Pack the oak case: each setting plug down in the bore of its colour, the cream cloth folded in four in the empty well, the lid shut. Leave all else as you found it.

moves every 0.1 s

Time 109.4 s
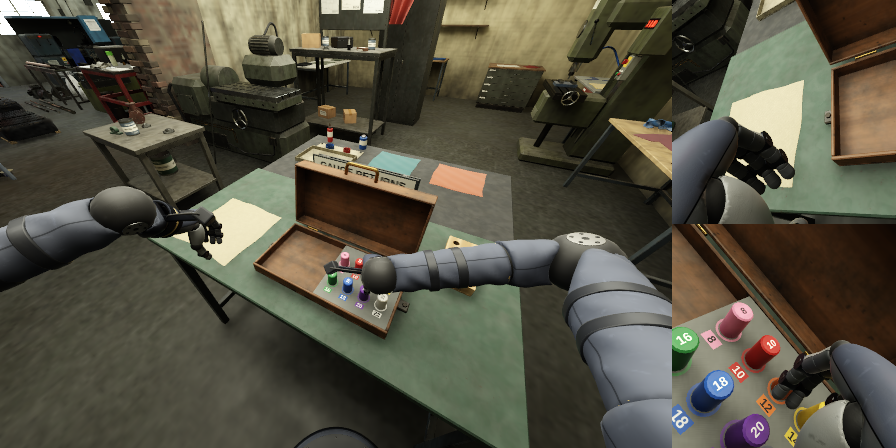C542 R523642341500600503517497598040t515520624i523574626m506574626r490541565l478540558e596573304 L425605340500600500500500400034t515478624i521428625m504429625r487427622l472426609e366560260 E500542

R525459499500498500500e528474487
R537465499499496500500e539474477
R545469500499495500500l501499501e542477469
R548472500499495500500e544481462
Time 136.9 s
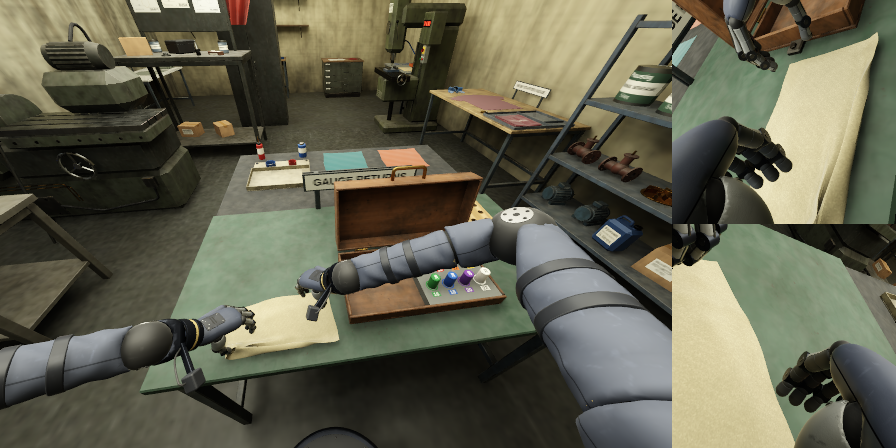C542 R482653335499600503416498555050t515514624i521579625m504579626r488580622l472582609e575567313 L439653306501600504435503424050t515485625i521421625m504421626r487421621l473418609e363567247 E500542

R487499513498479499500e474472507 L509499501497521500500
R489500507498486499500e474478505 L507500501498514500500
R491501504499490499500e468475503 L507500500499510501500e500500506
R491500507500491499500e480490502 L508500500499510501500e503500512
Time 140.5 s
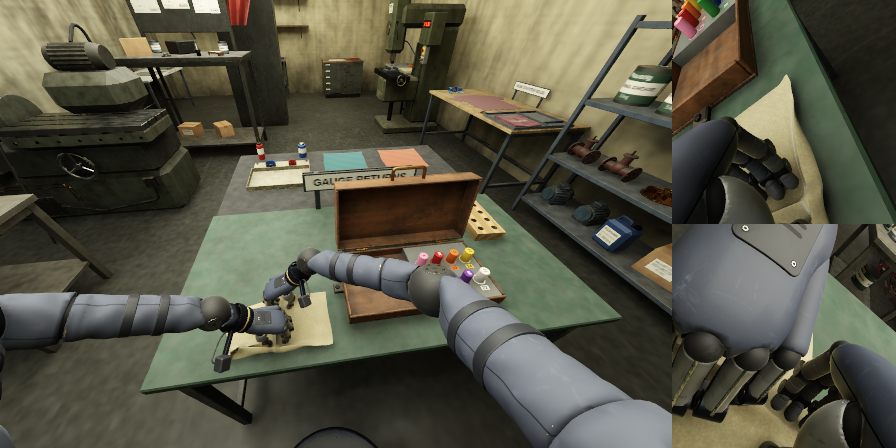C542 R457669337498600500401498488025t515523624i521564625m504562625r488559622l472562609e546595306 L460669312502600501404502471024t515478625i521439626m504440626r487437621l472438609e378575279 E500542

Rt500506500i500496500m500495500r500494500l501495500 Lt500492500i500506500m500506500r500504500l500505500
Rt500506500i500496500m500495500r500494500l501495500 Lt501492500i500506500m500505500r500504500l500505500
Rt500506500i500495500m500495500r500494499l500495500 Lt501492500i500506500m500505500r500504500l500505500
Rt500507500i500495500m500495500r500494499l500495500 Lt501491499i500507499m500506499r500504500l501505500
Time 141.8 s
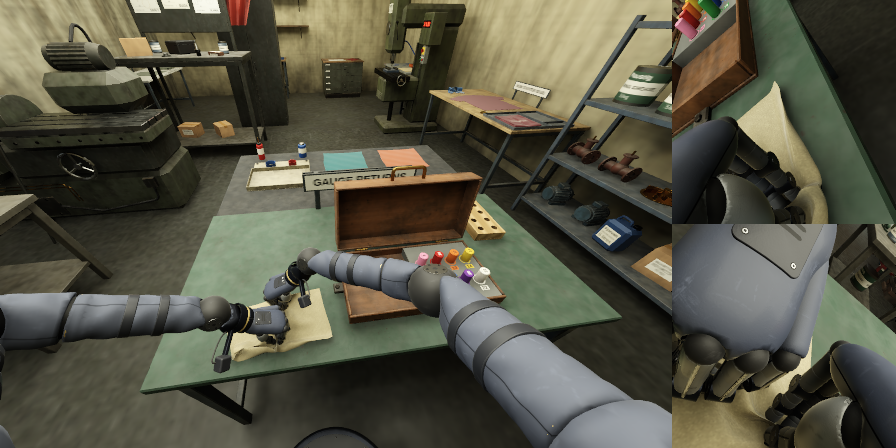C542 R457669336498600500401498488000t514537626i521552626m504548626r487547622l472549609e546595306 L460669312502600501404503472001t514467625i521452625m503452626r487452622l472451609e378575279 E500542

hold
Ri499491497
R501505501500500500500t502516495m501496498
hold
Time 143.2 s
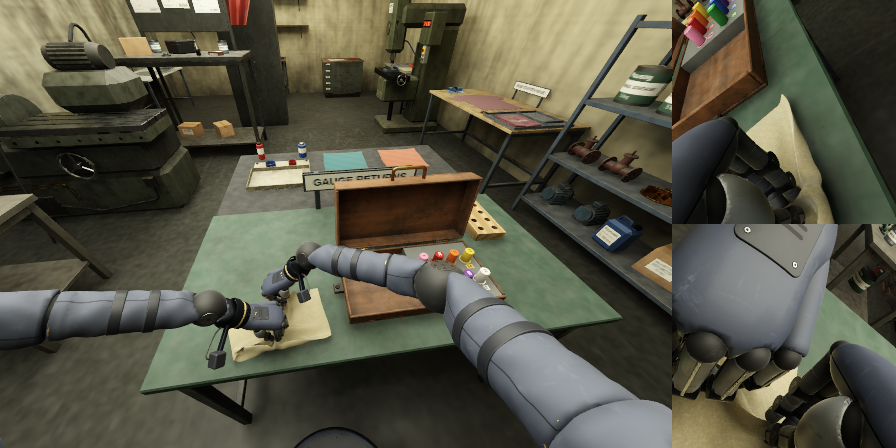C542 R457663336498600500401497488000t515538625i521552626m504548626r487547622l472549609e549594307 L460663311502600501404503472000t514467625i521451625m504452626r487451622l472451609e376571277 E500542

hold
hold
R501500501
hold
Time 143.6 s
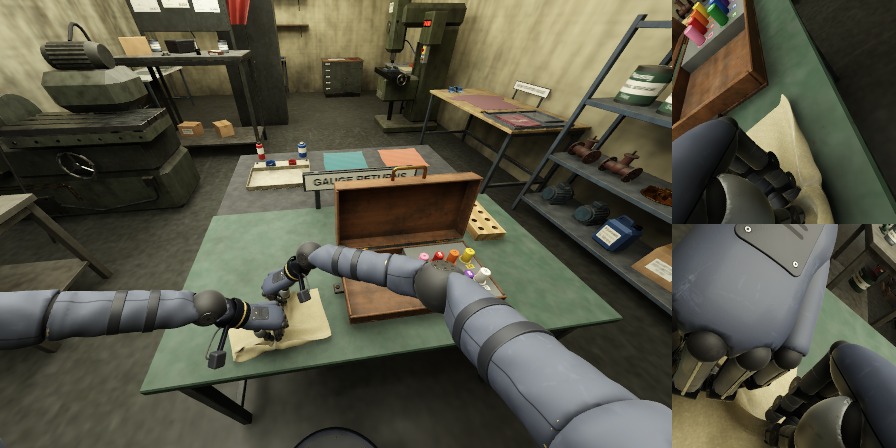C542 R457663336498600499401498488000t515538625i521552626m504548626r487547622l472549609e549594306 L460663311503600501404503472000t514467625i521451625m504452626r487451622l472451609e376571277 E500542

L500500499
R500489501 L500490500
R500475501 L500476500500499500500
R500465502 L500465500
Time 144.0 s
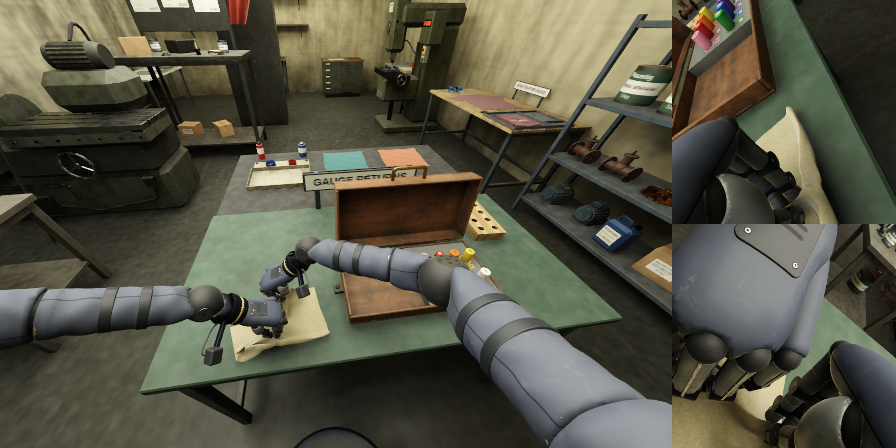C542 R457656336497600500401497488000t515538625i521552626m504548626r487547622l472549609e551592307 L460656311503600501404503471000t514467625i521451625m504452626r487451622l472451609e374569275 E500542

R501461502 L501461501
R499457503500501499500e504474510 L502459503499502501500
R498456505500503499500e503471510 L503458505499504501500
R497458507500505498500 L504459507499504501500
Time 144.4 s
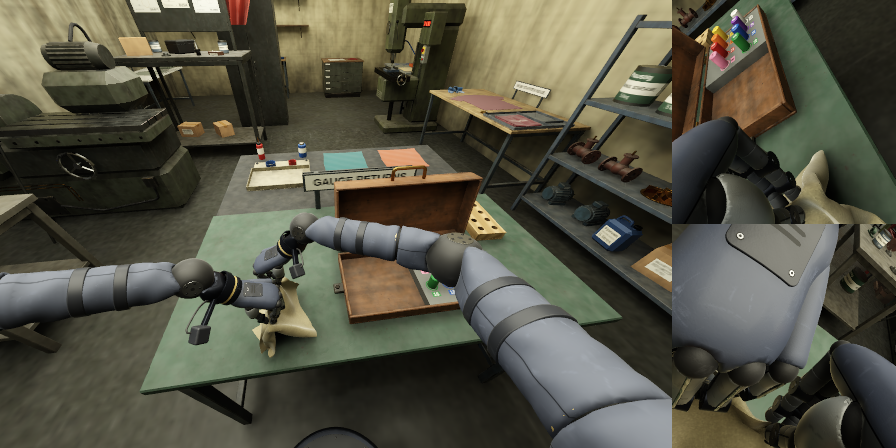C542 R456640337498600500400498490000t515538625i521552626m504548626r487547622l472549609e553581312 L460640313502600501404502474000t514467625i521451625m504452626r487452622l472451609e372562272 E500542

R497462507500505498500 L504462508499504502500
R497474504500503499500 L503475505e502488505
R499489501 L502490501500501500500
hold
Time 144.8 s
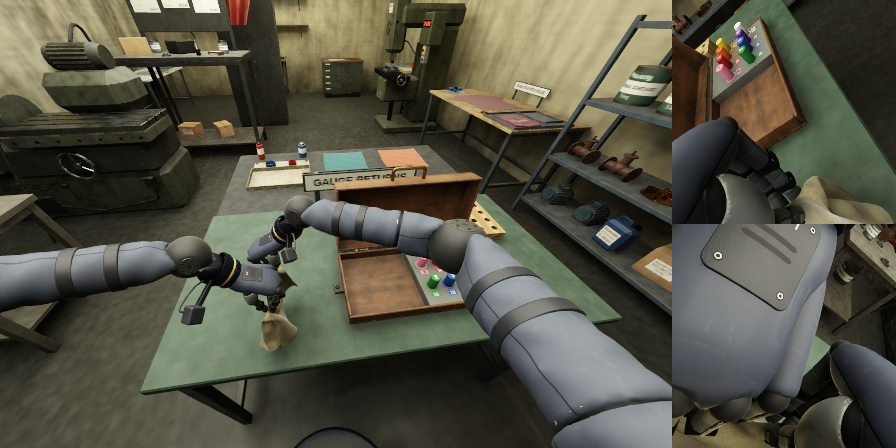C542 R455629339500600500400500495000t515538625i521551626m504548626r487547622l472549609e552574314 L462629315500600500403500478000t514467625i521451625m504452626r487453622l472451609e372558273 E500542

hold
hold
hold
R500500500 L500500500
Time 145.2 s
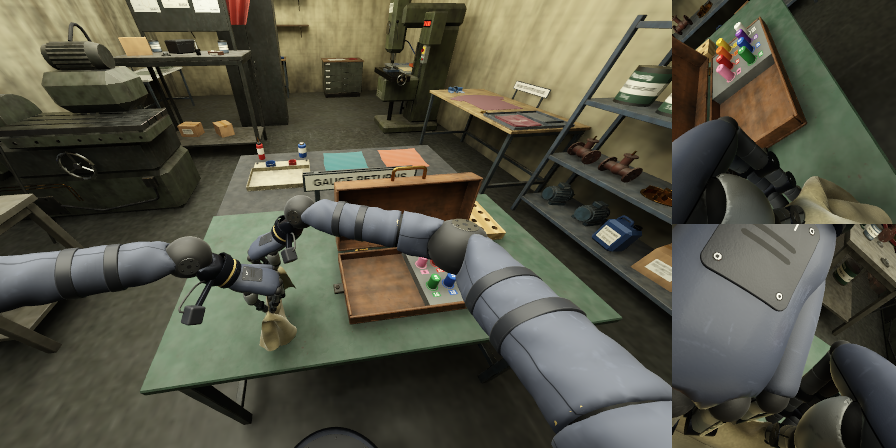C542 R455629339500600500400500495000t515538625i521551626m504548626r487547622l472549609e552574313 L462629315500600500403500478000t514467625i521451625m504452626r487453622l472451609e372558273 E500542

hold
hold
hold
hold
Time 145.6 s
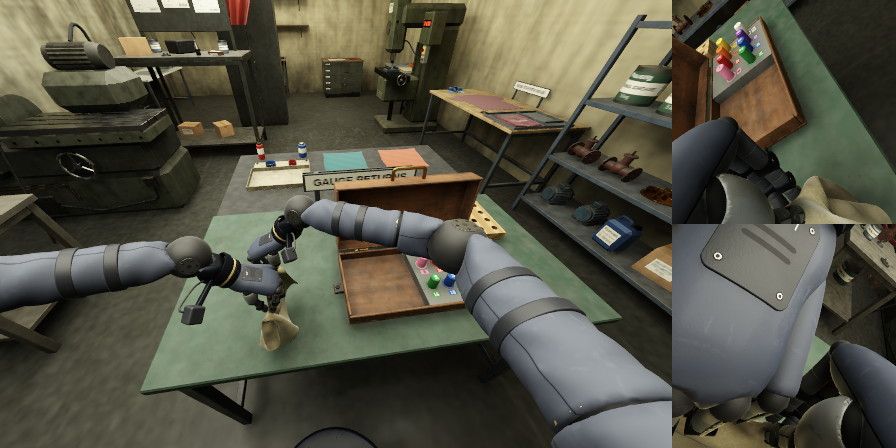C542 R455629339500600500400500495000t515538625i521551626m504548626r487547622l472549609e552575313 L462629315500600500403500478000t514467625i521451625m504452626r487453622l472451609e372558273 E500542

hold
hold
hold
hold
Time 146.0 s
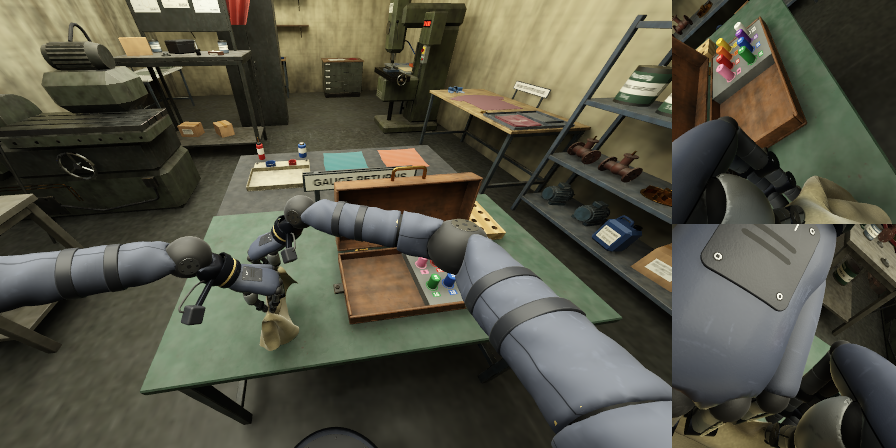C542 R455629339500600500400500495000t515538625i521551626m504548626r487547622l472549609e552575313 L462629315500600500403500478000t514467625i521451625m504452626r487453622l472451609e372558273 E500542

hold
hold
hold
hold
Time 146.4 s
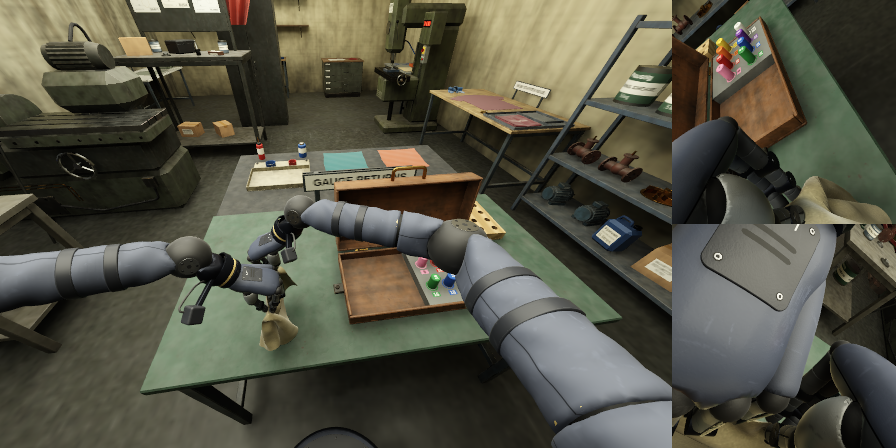C542 R455629339500600500400500495000t515538625i521551626m504548626r487547622l472549609e552575313 L462629315500600500403500478000t514467625i521451625m504452626r487453622l472451609e372558273 E500542

hold
hold
hold
hold
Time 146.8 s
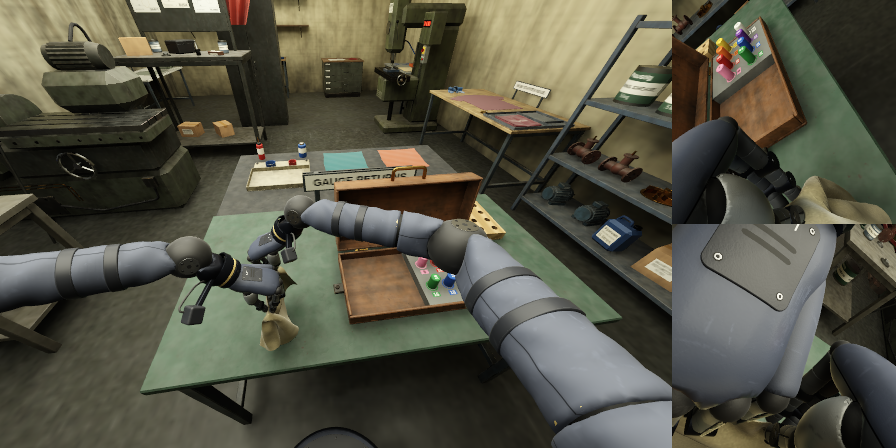C542 R455629339500600500400500495000t515538625i521551626m504548626r487547622l472549609e552575313 L462629315500600500403500478000t514467625i521451625m504452626r487453622l472451609e372558273 E500542

hold
hold
hold
hold
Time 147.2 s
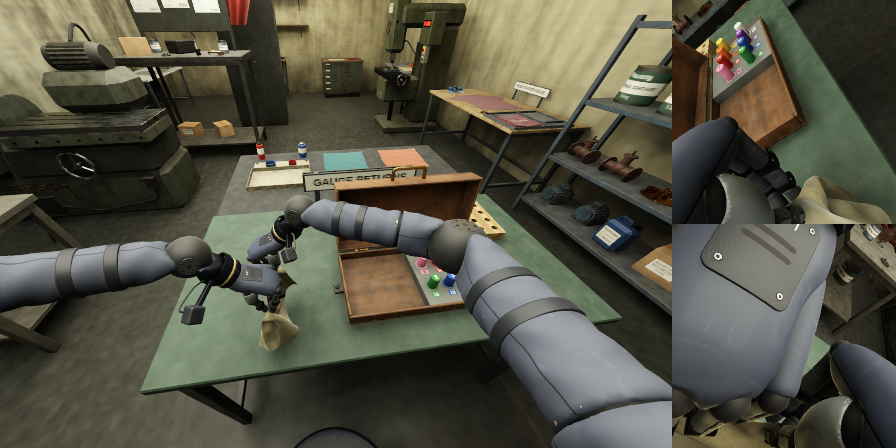C542 R455629339500600500400500495000t515538625i521551626m504548626r487547622l472549609e552575313 L462629315500600500403500478000t514467625i521451625m504452626r487453622l472451609e372558273 E500542

hold
hold
R513503511 L513503511
R526505523 L526505523
R534507529 L534506529
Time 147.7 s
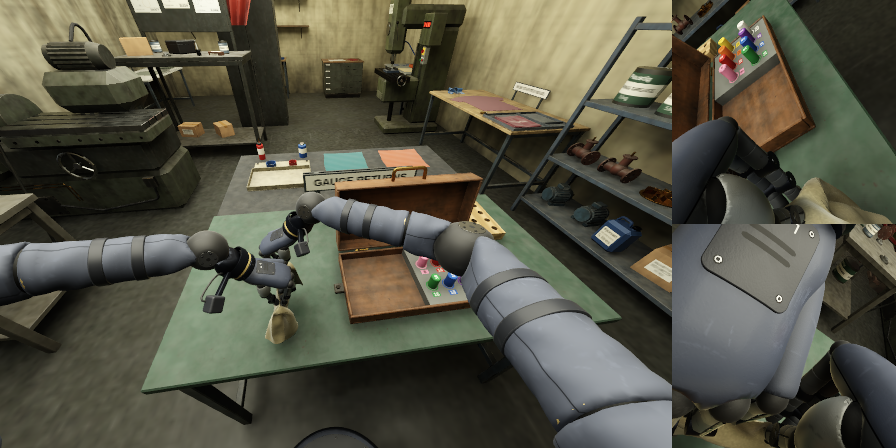C542 R463630346500600500400500495000t515538625i521551626m504548626r487547622l472549609e556576314 L469631321501600500403500478000t514467625i521451625m504452626r487453622l472451609e377558281 E500542

R535508530 L535507530
R535507529 L534507528e533501535
R534506526 L534505526e534501532
R535505523e515500499 L535505523501500500500
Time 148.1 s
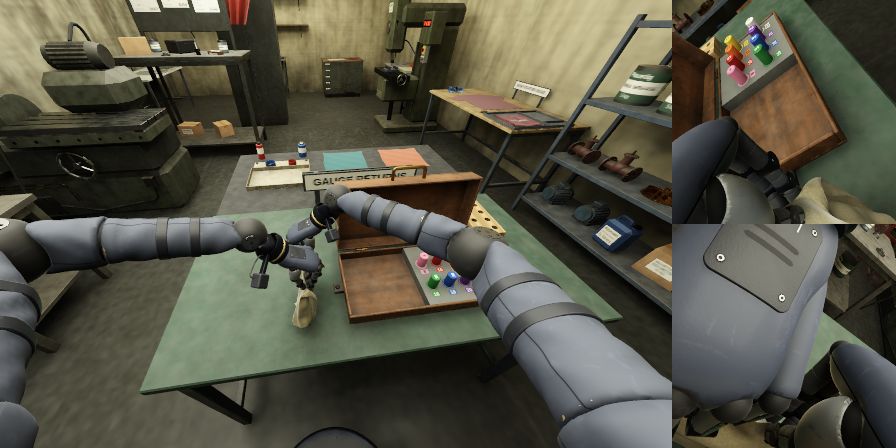C542 R478633358500600500400500495000t515538625i521551626m504548626r487547622l472549609e562578313 L484633333500600499402500478000t514467625i521451625m504452626r487453622l472451609e391559296 E500542

R537505520e517499498 L537506520
R539504516e519501497 L539504516
R539505511e521504496 L539504512
R539504509e523502495 L539504509
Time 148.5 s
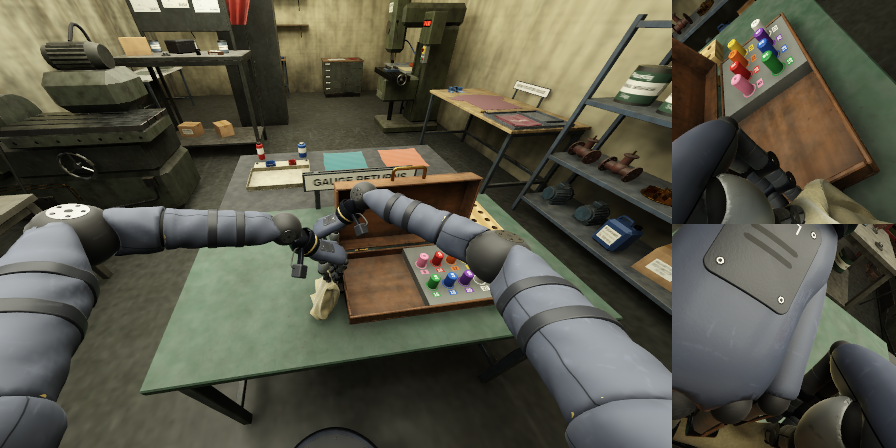C542 R495635364500600500400500495000t515538625i521551626m504548626r487547622l472549609e570579311 L501636340500600499402500478000t514467625i521451625m504452626r487453622l472451609e406561306 E500542

R538504507e523500495 L539504507
R538504506 L539503507
R539504506 L538504507
R539507506 L538506506
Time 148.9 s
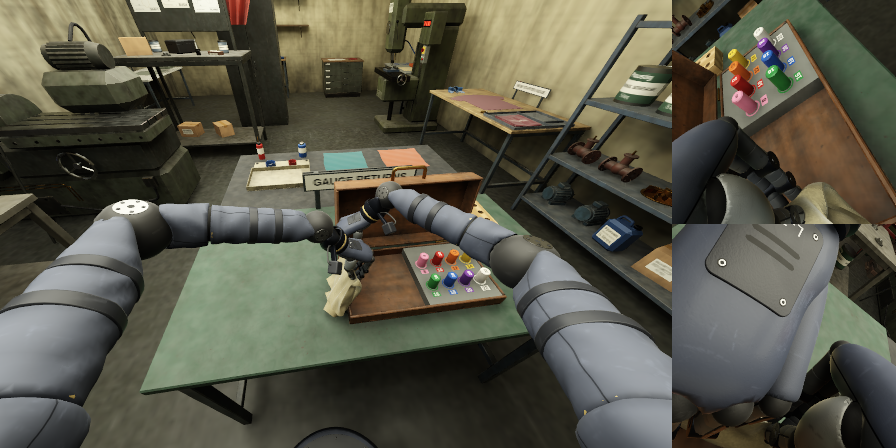C542 R512637367500600500400500495000t515538625i521551626m504548626r487547622l472549609e580579309 L518638343500600499403500478000t514467625i521451625m504452626r487453622l472451609e422564312 E500542

R537509506 L537509505
R535512506 L535512505
R534516505 L533516505e536512503
R532520504 L532519505e537513501
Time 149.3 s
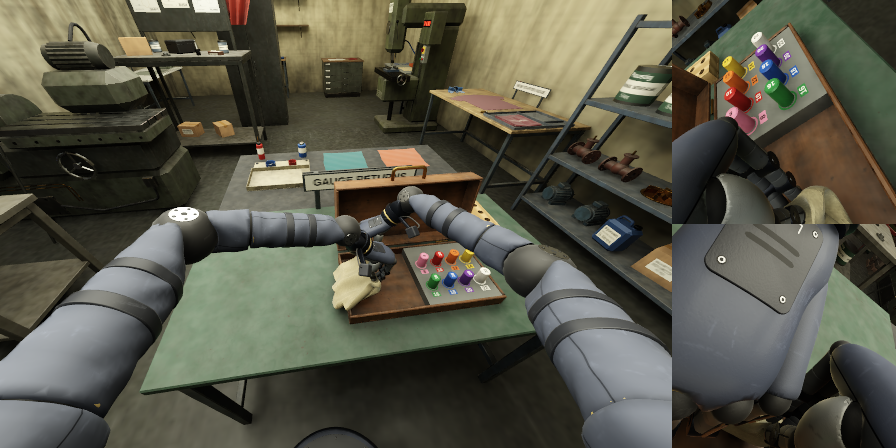C542 R526642370500600500400500495000t515538625i521551626m504548626r487547622l472549609e586582306 L532643345500600499402500478000t514467625i521451625m504452626r487453622l472451609e438569314 E500542

R530521504 L530521504
R527523504 L527523503501500497500
R524523504 L524524503502500495500
R522524503 L521524503502500494500e517531490
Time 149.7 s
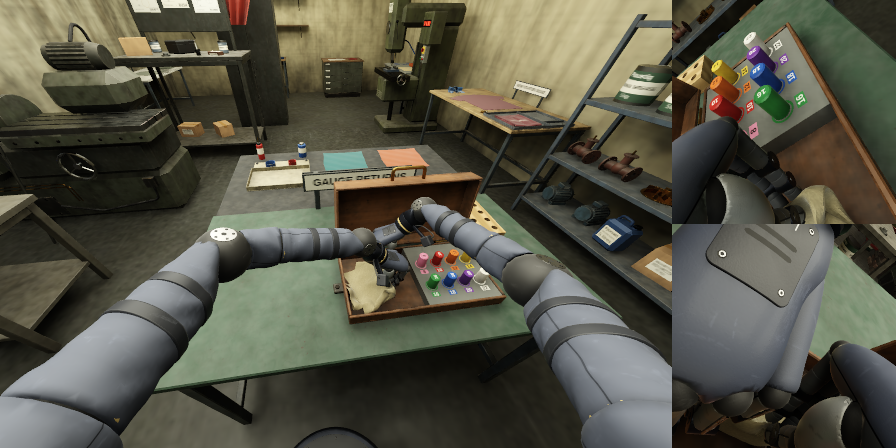C542 R539654372500600500400500495000t515538625i521551626m504548626r487547622l472549609e586586304 L545654347504600501403504478000t514467625i521451625m504452626r487453622l472451609e451579312 E500542

R521524503 L520524503502500493500e516538486
R520525502 L519525502502500493500e517537484
R518522502r500501500 L517523502502499494500e518528485
R511514501t501508497i500498499m500502499r499506500l499505501 L510514501t501491497i500501499m500498499r500494501l499495501e512515491
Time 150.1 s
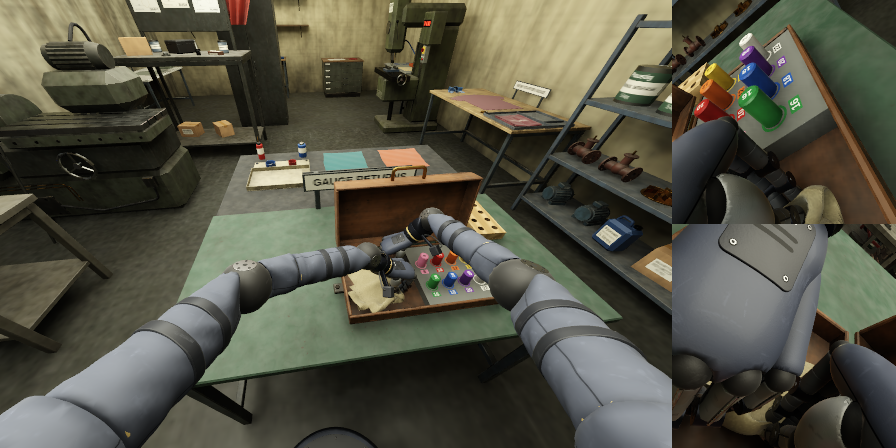C542 R547663372500600500400500495000t515538625i521551626m504548626r488547622l472549609e582590304 L553663348513599502403513478000t514467625i521451625m504452626r487453622l472451609e459593306 E500542

Rt501496499i500509500m500513500r499517502l499514501 L503505500t501501499i501486502m500487500r499486501l498487501
Rt500487499i500515499m500518500r500518500l500521501 L500500500t501509500i500482501m500482500r500484500l500481500
R500499500t500485500i500517500m500514500r501512499l501515499 Lt500512500i500482500m501486500r500482500
Rt500490500i500512500m500510500r501508499l501506499 Lt500508500i500490499m500490500r501489499l501493499
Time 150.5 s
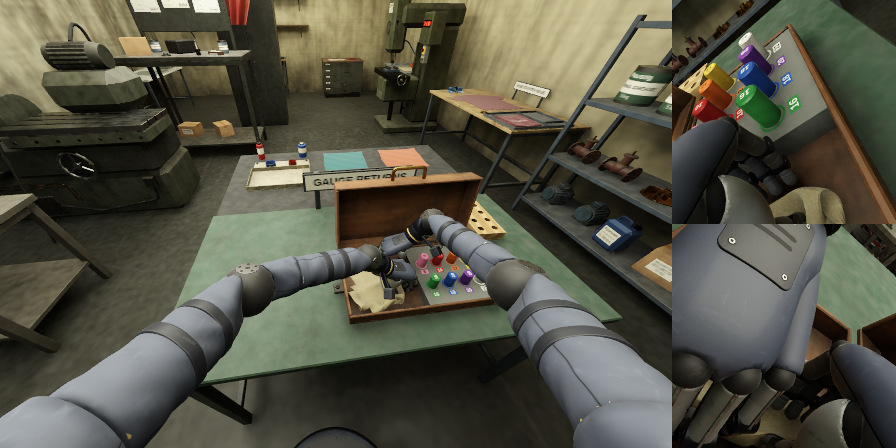C542 R548664373500600500400500495025t515526625i521567626m504565625r487565622l472569610e581591304 L554664348513599503404514478026t515474624i521432626m504434626r487433622l472432610e460595305 E500542

Ri500505500r500505500l501504499 Ll501495499
Li500499500
hold
Li500501500
hold
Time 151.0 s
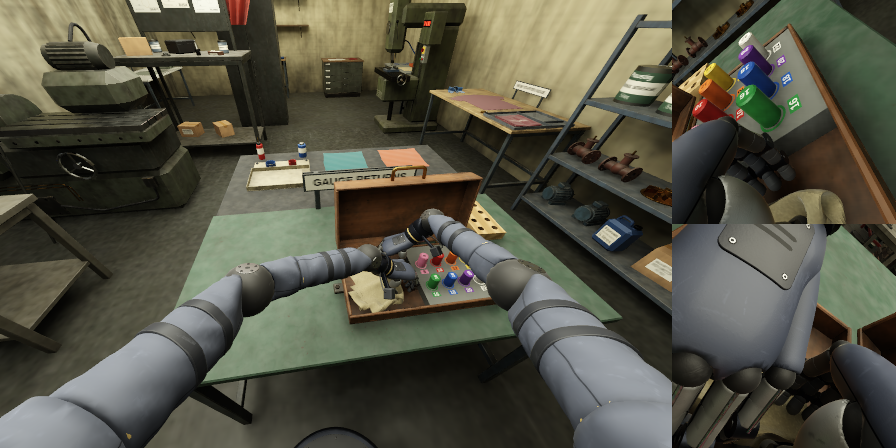C542 R548664373500600500400500495030t515524624i521569626m504569625r487570622l473572609e581591304 L554664348513599503404514478030t515476624i521430625m504430626r488430621l473428609e460595305 E500542

L500500500
hold
hold
R500486500 L498481499
R500470500 L497462499e482486510
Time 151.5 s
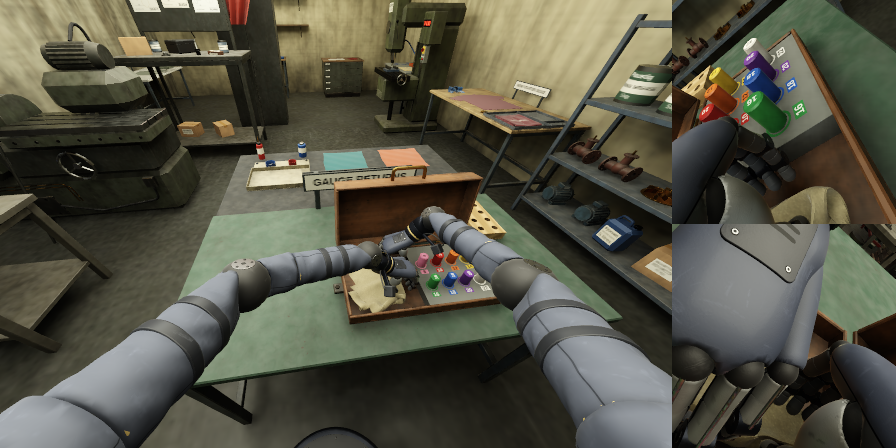C542 R548660373500600500400500495030t515524624i521569626m504569625r487570622l473572609e583590304 L554659348513599503404514478030t515476624i521431625m504430626r488430621l473428609e458593306 E500542

R500461500e523481498 L495452500e480481512
R499458499e520479499 L494449499e481475512
R500457500e517480499 L488449498500499500500e477470512
R501458500t500498500i500502500m500503500r500503500l500502500e514482498 L480454496499497501500
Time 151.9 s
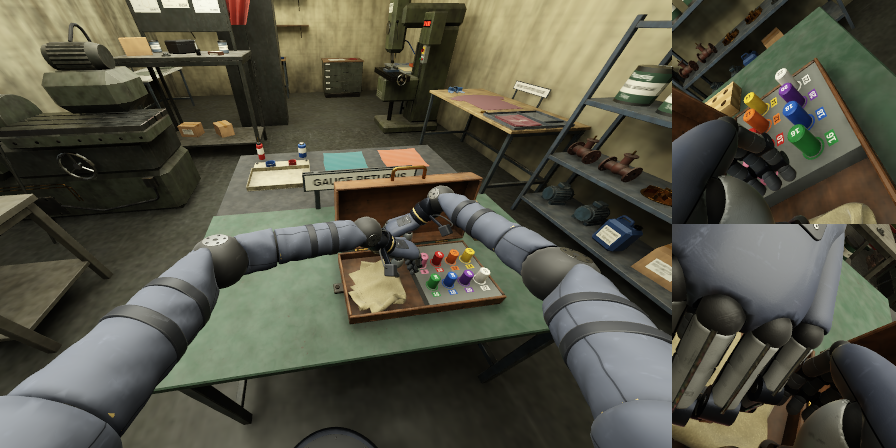C542 R548642373500600501400500495030t515524624i521569626m504569625r487570622l473572609e592581303 L549637348513599504404514476030t515476624i521431625m504430626r488430621l473428609e448582312 E500542

R505460500500504501500e517483497 L469463493498492503500
R508462501500509502500t500498500i500502500l500502500 L460471490498488504500
R511465501501514503500 L455477489498486504500
R514468502502518504500 L454480489497486504500
